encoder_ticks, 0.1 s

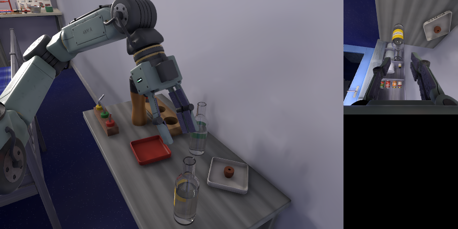R joints -52 103 55 123 -128 -77 11, 535 -207 1045, -3 -56 -83, 100 -6 0, 50. Torso joints 587. Base. Camera 240 -468 1321, 62 59 -52, 70 -71 3
1460,3218,2671,3450,586,1174,2178,50,587,0,0,2048

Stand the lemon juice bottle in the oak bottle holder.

1464,3200,2674,3480,596,1221,2158,50,587,0,0,2048
